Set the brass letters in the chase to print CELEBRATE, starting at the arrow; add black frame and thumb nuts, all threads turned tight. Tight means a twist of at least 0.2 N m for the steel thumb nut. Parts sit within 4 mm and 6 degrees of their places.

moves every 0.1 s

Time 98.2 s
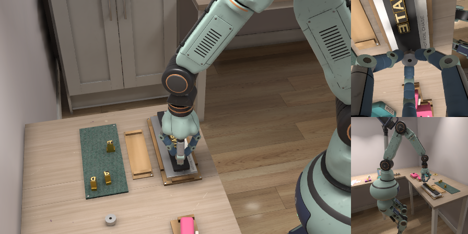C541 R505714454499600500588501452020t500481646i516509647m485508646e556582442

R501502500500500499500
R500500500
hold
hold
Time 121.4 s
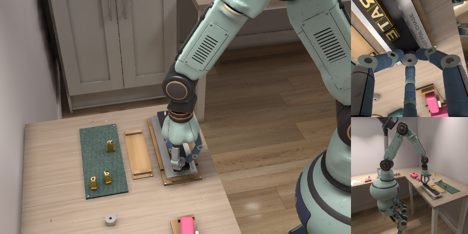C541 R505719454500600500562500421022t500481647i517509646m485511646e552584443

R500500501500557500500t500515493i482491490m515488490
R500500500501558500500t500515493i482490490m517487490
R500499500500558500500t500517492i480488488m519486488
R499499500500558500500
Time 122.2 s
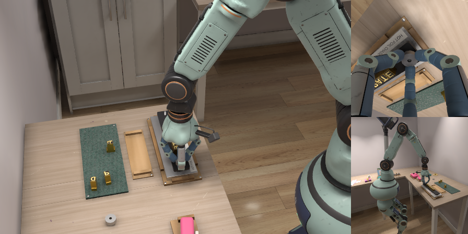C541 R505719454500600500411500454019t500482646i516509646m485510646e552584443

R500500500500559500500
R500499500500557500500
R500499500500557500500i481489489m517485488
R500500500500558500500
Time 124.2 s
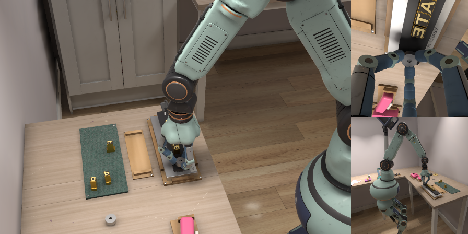C541 R505719454500600500600500496020t500482646i515510646m484509646e552584443

R499499500500495500500t500505498i495496498m505496498
R499500500500484500500t500499500i501500500m499501500
R499500500500471500500t500497500i503501500m497502500
R500500500500458500500t500496500i504501500m497502500
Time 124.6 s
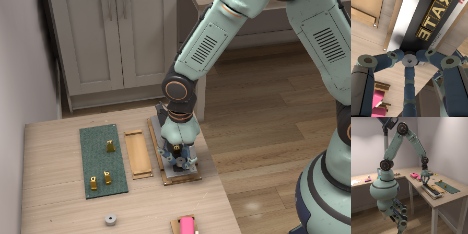C541 R505719454500600500599500513023t500481647i516511646m483510647e552584443

R500500500500448500500
R500500500500443500500t500497500
R500500500500442501500
R500500500500443501500i501500500m499500500
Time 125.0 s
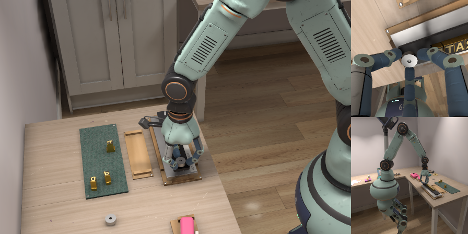C541 R505719454500600500551500586030t500477646i519512646m480512647e552584443

R501500500500444500500t500499500i501500500
R501500500500443500500
R500500500499443500500i501500500
R500500500500443500500
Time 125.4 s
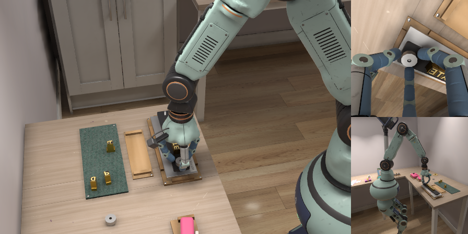C541 R505719454500600500469500595031t500476646i520512646m480512647e552584443

R500500500500442500500
R500500500500443500500
R500500501500444500500
R500500500500443500500
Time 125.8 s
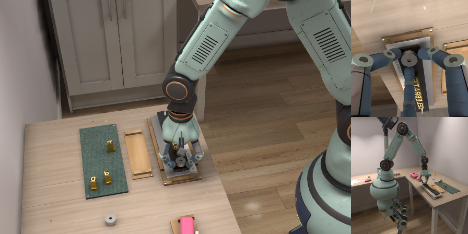C541 R505719454500600500407500538031t500476646i521512646m480512647e552584443

R500500500500443500500
R500500500500443500500
R500500500500443500500
R500500500500442500500
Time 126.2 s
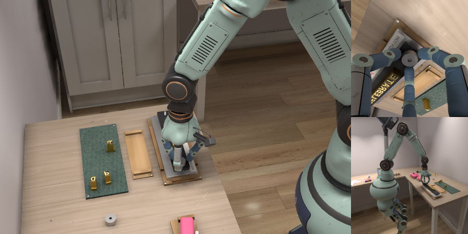C541 R505719454500600500411500454031t500476646i521512646m480512647e552584443

R500500500500442500500
R500500500500443500500
R500500500500444500500
R500500500500443500500
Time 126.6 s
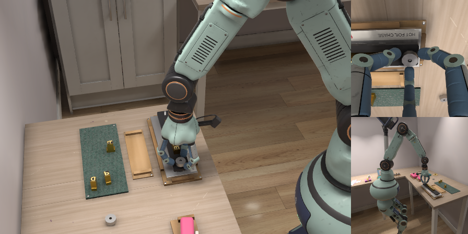C541 R505719454500600500469500405031t500476646i521512646m480512647e552584443

R500500500500443500500
R500500500500443500500
R500500500500445500500
R500500500500454500500
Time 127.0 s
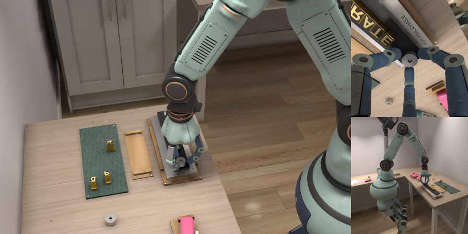C541 R505719454500600500552500415031t500476646i521512646m480512647e552584443

R500500500500465500500
R500500500500480500500
hold
hold
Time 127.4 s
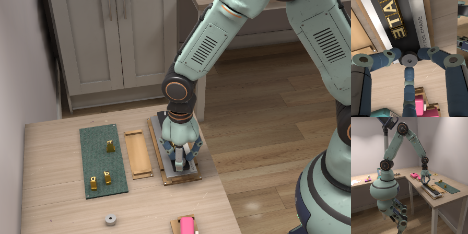C541 R505719454500600501583500444031t500476646i521512646m480512647e552584443

Rt500505500i496498500m504498500
R500501499499501500500
R500501499499502500500t500505500i496498500m504498500
R500500500500506500500t500505500i496498500m505498500
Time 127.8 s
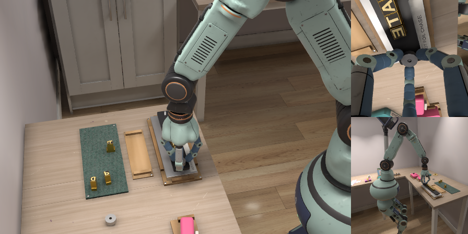C541 R505719454500600500582500443024t500480647i518510647m483510647e552585443

R500500500501523500500t500499500i501500500m505497500
R500500500500541500500t500504498i494497497m505496497
R500500500500549500500t500510495i486492493m512491492
R500500501500549500500t500518491i479489488m518487487
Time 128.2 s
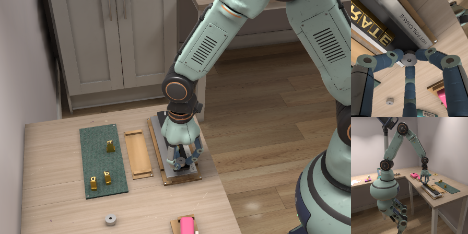C541 R505719453500600500543500409021t500481646i516509646m485510647e552584443

R500500501500550500500t500519491i479488487m520485486
R500499501500551500500t500518491
R500499500500550499500
R500499500500550499500i481487487
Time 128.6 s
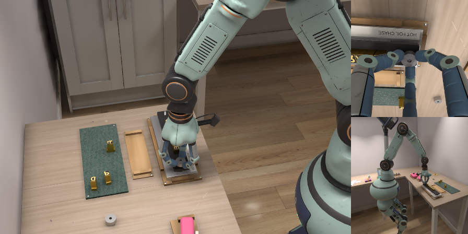C541 R505719454500600500468500405019t500482646i515510646m486510646e552585443

R500499500500550500500i481487488
R500499500500550500500
R500499500500550500500
R500499500500551500500
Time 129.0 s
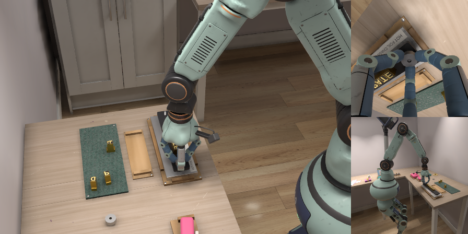C541 R505719454500600500412500453019t500482646i515510646m486510646e552585443

R500499500500551500500
R500499500500551499500i481487488m519484487
R500499500500550499500
R500499500500550500500
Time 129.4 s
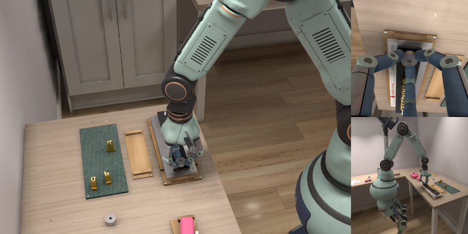C541 R505719454500600500404501528019t500482646i515509646m486510646e552585443

R500499499500551500500t500512494i487491493m512487492
R500499499500548500500t500513494i487490492m513487491
R500499499500541500500
R500499499500531500500t500516492i485489491m516485489
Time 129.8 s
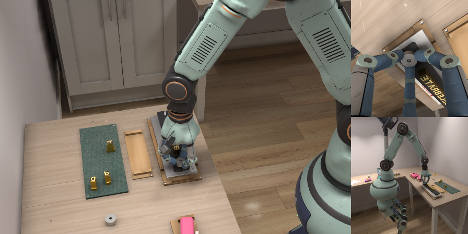C541 R505719454500600500440500580020t500481646i515509646m485510646e552585443

R500499499500527500500t500518491i482488489m517483487
R500499499500527500500i481488488m518482486
R500499499500526500500
R499499499500526500500i480489488
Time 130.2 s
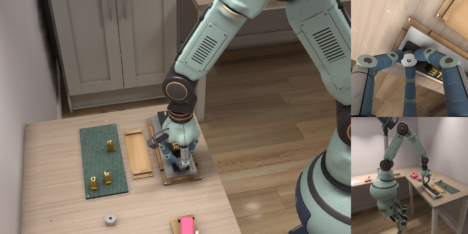C541 R505719454500600500483500599020t500481646i516507646m486510646e552585443

R499499499500527500500
R499499499501525500500i479490488m516480486
R499499500501519500500
R498499500500513500500i477492488m515480487
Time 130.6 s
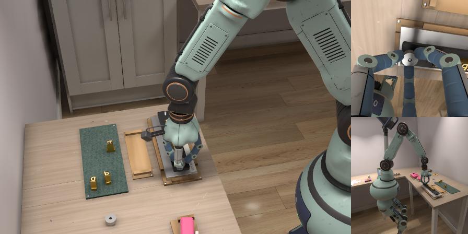C541 R506719453500600500518500598019t500482646i518506646m486506645e552584443

R498499500500510500500i476493487m516487489
R498499500500509500500
R498499500500509501500
R498499501500509501500
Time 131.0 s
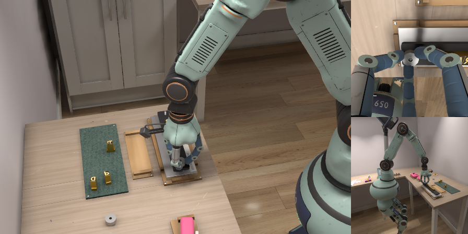C541 R506719453500600500532500595019t500483646i519506646m486506645e552584443

R498499501500509500500i474494487
R497499501500510500500
R498499501500510500500
R499499501500509500500i474495486
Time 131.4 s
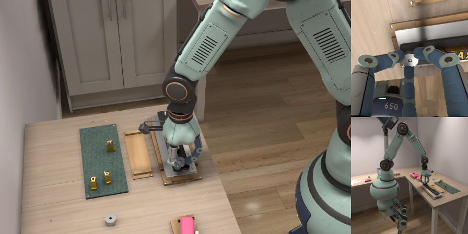C541 R505719453500600500545500590019t500483646i518505646m485508646e552584443

R500500500500509500500i475497487m518484487
R500500500500510500500
R500499500500517500500
R500500501500522500500i474499487m517481487
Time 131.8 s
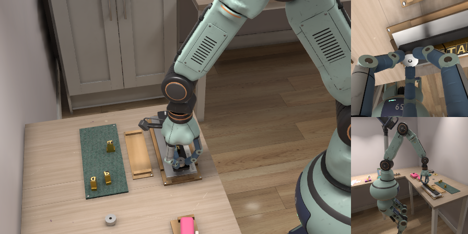C541 R505719453500600500560500580019t500483646i518504646m486510646e552585443

R500500501500519500500
R500499500501513500500t501516491i473503487m515478486
R500499500501510500500t501516491i472505487m514476486
R500500500500500500500
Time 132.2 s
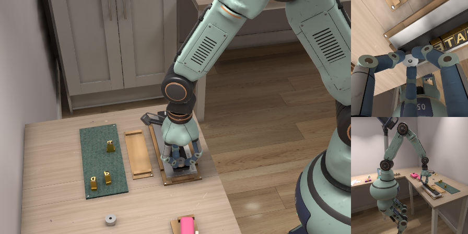C541 R505719453500600500576500565019t500484645i518502645m486512646e552585443

Ri471506487m514475486
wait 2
Rt501515492i472506487m514474486
Rt501515493i473504488m515476486
Rt500507497i487501495m509489495
Rt500499500i501500500m500501500
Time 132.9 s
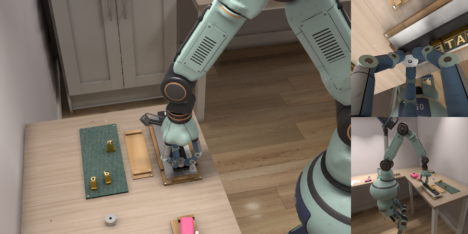C541 R505719453500600500573500569019t500484646i517503645m485512646e552585443

Rt500498500i502501500m498501500
Rt500496500i503503500m496502500
Rt500494500i504507500m493501500
Rt500493500i505508500m493500500
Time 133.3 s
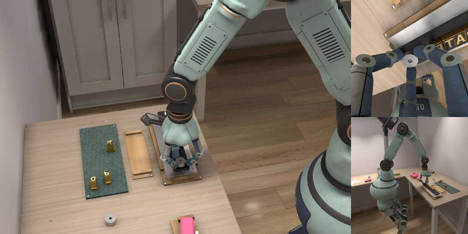C541 R505719453500600500573500568027t500479646i521505646m482514646e552585443

Ri502507501m496500501
Rt500498501
Rt500499501m500499501
Rm500499500
Ri500501500
hold
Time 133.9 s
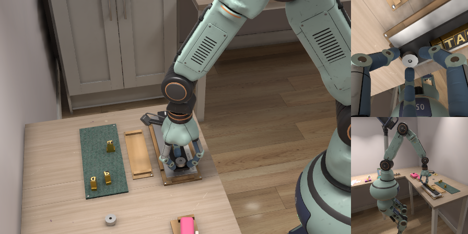C541 R505719453500600500574500568036t500474647i523512646m478513647e552585443

Rt500499500m499500500
R500493500t500497500i502502500m497502500
R500482500
R498473498500497500500
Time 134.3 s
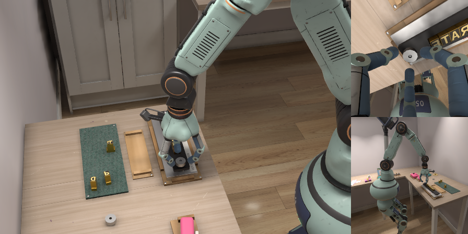C541 R505715453500600500574500568040t500472647i524514646m476514647e555583442

R495468496500492500500i501501500
R489474490500481500500
R481488483500467500500
R475498478500458500500
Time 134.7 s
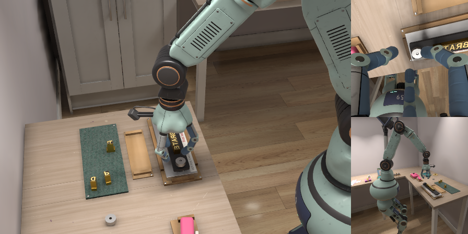C541 R499705448500600501543499590042t500471647i525515646m475515647e559580439

R472500475499452500500
R471501474499450500500
R470501473499449500500
R470500473499449501500
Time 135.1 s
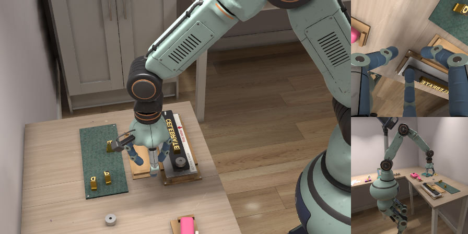C541 R486705436501600500469500595042t500471647i525515646m475515647e551585436

R470500474499448501500
R471501474500448500500
R471501474500449501500
R471500474499450501500
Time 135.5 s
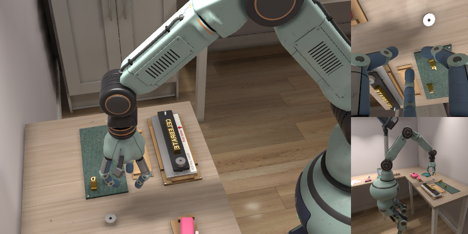C541 R473705424500600501410500545042t500471647i525515646m475515647e543591431

R472500475499452500500
R477505479499460500500
R484512485499472501500
R491523492500483501500
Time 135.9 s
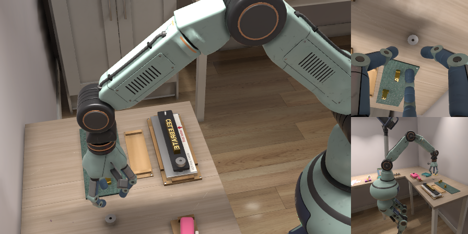C541 R464708417500600500400500496042t500471647i525515646m475515647e536598427

R496534498
R499535500
R501526500
R501514500
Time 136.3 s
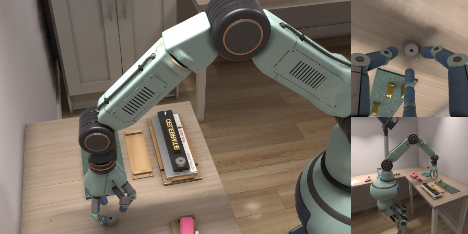C541 R463721416500600500401500490042t500471647i525515646m475515647e530605426

hold
hold
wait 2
R500502498
R499505496
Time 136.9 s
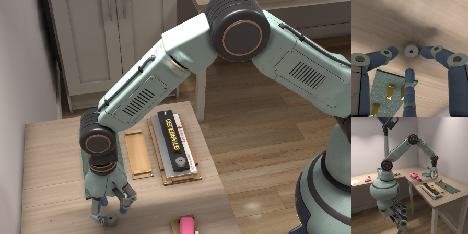C541 R463722416500600500400500490042t500471647i525515646m475515647e530605426

R499510497
R499514500
R500512501
R500509500
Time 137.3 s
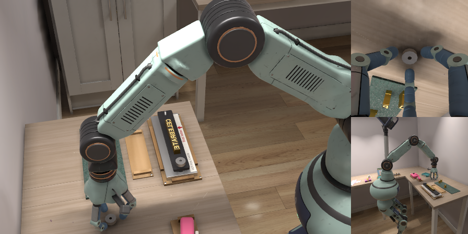C541 R463727415500600500400500490042t500471647i525515646m475515647e528608425

R500505500
hold
hold
hold
Rt500512500i490494500m511493500
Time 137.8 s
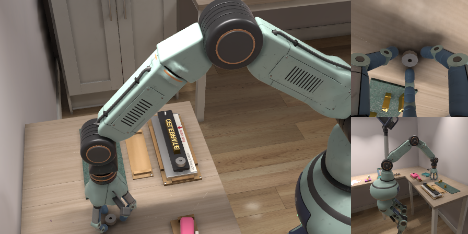C541 R463729415500600500400500490042t500471647i525515646m475515647e527609425

hold
Rt500513500i490494500m511493500
Rt500503499i497498499m504498498
Rt500504497i494496496m506497496
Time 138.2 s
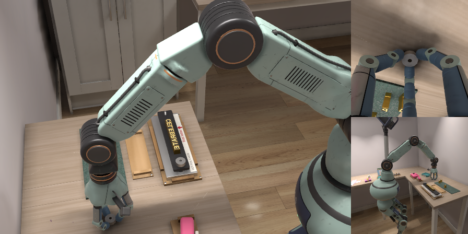C541 R463728415500600500400500490023t500482648i518511648m483510648e527609425

Rt500507495i490494494m510494493
Rt500508496m509494495
hold
Rm508495496
